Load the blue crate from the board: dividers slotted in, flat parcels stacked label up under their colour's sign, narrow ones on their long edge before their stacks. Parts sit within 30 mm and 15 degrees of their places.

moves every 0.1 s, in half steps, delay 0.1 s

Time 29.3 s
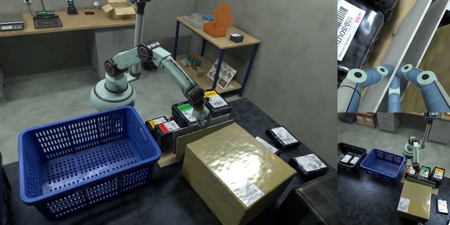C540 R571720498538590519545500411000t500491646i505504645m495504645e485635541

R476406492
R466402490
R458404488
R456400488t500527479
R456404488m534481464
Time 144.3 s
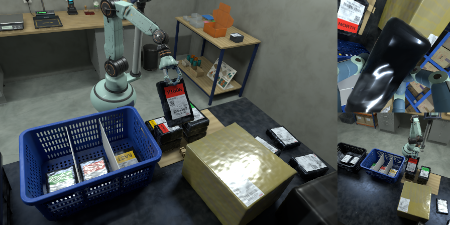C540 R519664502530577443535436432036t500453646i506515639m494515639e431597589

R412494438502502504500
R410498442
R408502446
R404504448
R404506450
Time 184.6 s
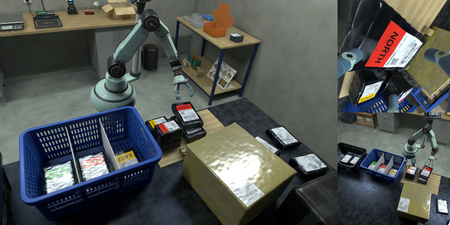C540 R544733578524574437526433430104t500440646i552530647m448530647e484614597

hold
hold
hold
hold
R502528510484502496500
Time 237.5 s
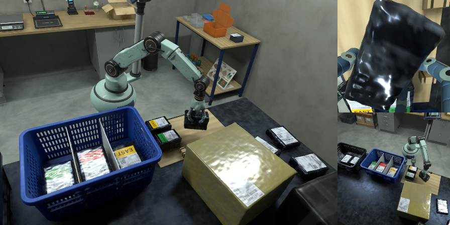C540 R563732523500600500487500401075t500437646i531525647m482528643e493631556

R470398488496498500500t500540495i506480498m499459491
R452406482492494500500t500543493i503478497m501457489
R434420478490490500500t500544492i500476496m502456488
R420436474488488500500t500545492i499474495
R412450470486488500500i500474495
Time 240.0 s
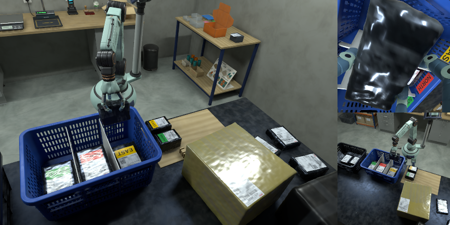C540 R442689477509597479537477410076t500436645i536523647m484528643e438599575

R404508464518494508500
R408506466518494508500
R414506468516496508500
R424506470514496508500
R444504478512496506500
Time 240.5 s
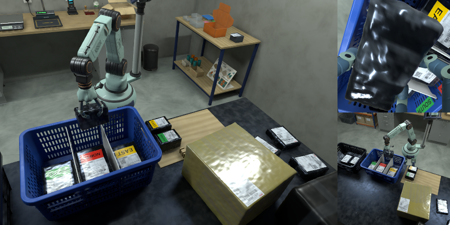C540 R417691468503600496543495410076t500436645i536523647m484528643e433604555

R462502486508498504500
R480500494
hold
hold
R502498500
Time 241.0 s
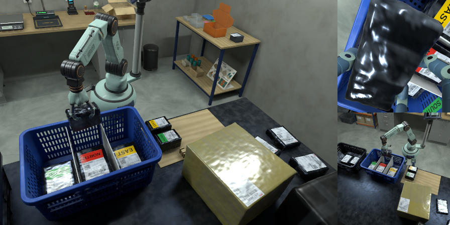C540 R409692465501600500544500410076t500437645i536523647m484528643e429608548

R502506500
R500540500
R500578502
R500594502
R502596502
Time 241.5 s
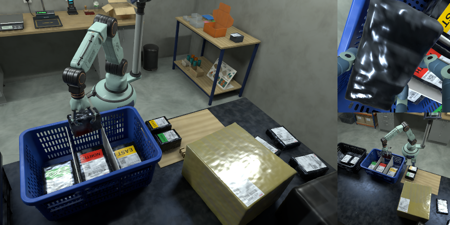C540 R409707465501600500544500410076t500437645i536523647m484528643e428610544

R502596502
R502596502i499476496m497458491
R500596502
R500598502
R500596502
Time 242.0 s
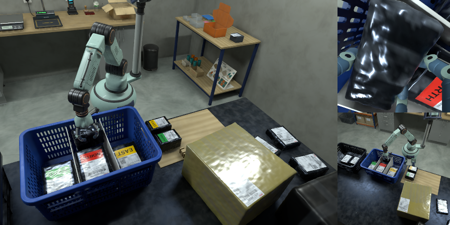C540 R410731466500600500544500410076t500437645i536523647m484528643e427616536

R500590504
R500570502500498500500
R502550502
R502538502t500543494i500477496m496459491
R500530500
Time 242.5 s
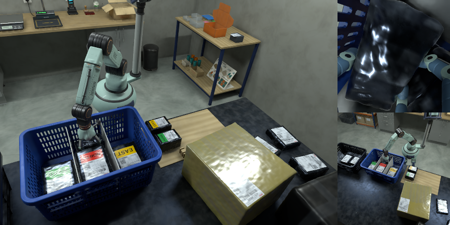C540 R410753466500600500545500411076t500437645i536523647m484528643e425626524

R500516500
hold
hold
hold
R500500500t500533497i497484497m501469494
Rt500511501i499496500m502491499
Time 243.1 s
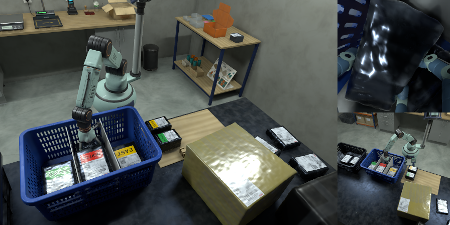C540 R410755466501600501545500411076t500436645i536523647m484528643e425627523

Rt500499500i501501500m499501500
Rt500498500i504502500m497502500
Rt500496500i505502500m495502500
Rt500488500i522510499m470513502
Rt500485500i523511499m457512502
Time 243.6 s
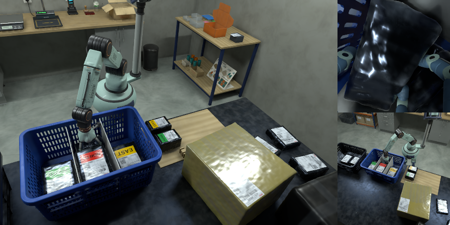C540 R410755466501600501545500411091t500429645i542527648m477532644e425627523

Rt500492501i517508499m467508502
Rt500498500i507503499m482499500
Rm494495500
R500498504
R500474502t500498499
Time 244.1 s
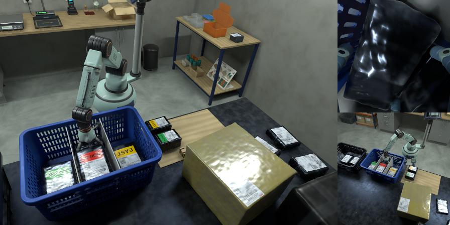C540 R410755466501600501545500411125t500425647i559534647m443536646e425627523

R500446502t500497499
R500422502m499499500
R500408500
R498398498t500502500
R498394500t500506501
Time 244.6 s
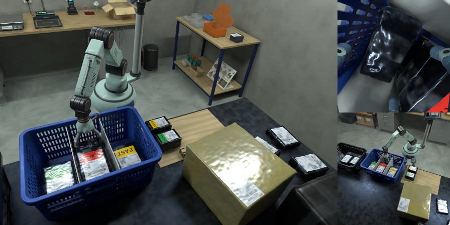C540 R410736466500600500545500411126t500423646i559534647m441534646e426619531

R500392500t500509501
R500392500500502500500
R504392502498502498500
R514398508494500496500
R536424520482500492500
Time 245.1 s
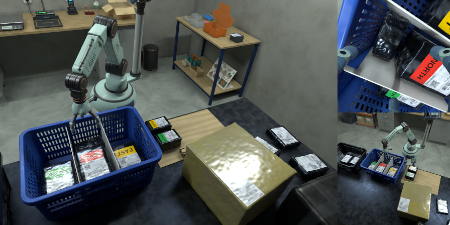C540 R411703467502600497544497410120t500432647i559534647m441534646e429608548

R552448528474500488500
R538474520482500490500
R514492506
hold
hold
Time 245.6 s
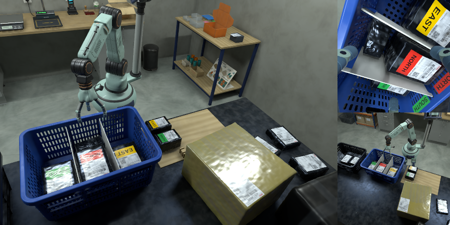C540 R419696471508598485543483412120t500432647i559534647m441534646e433603560

R544496528490500496500t500493500i506503500m494504500
R588492556482498492500t500481497i516509497m484510497
R604490570478498490500t500480495i520511494m480511494
R604492568480498490500t500486495
R602492564482500490500t500491496
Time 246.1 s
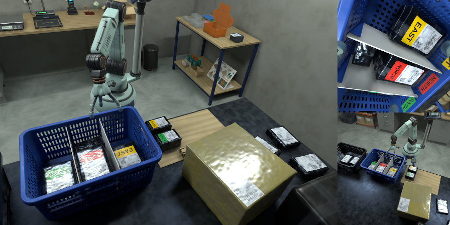C540 R436695482514595472543469415142t500414644i575543644m425543643e437599575

R602492564484500490500
R604494564488498492500t500498499
R604496562
R604498562
R604500562506498500500
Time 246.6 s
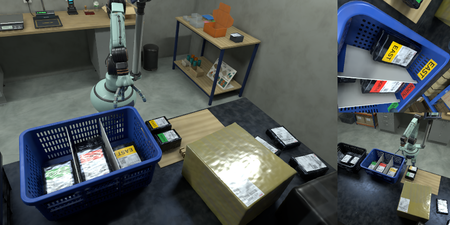C540 R464693500519591462541458419142t500408641i580546641m420545641e435597598

R606500560512498504500
R606504558516500506500
R604514556520500508500
R600530554522500510500
R588558546522498510500
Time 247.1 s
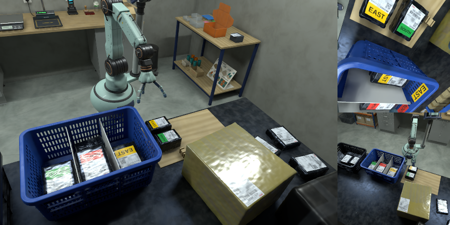C540 R492695517513596474543471415142t500408641i580546641m420545641e430597593

R568584536522498508500
R544606522520500508500
R526618510516500506500
R514620504514498504500
R508620502514498504500
